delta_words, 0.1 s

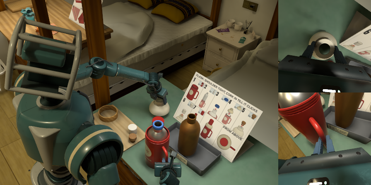R 120 1048 798, 4 50 86, 100 0 -4, 12. L 116 1051 1230, 23 93 30, 80 -1 -60, 59. Base. Camera 1156, 0 63 78, 100 0 0

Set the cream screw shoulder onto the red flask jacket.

R down 1 tipaway 0 close 12 L up 10 tipaway 0 close 10 B500500500
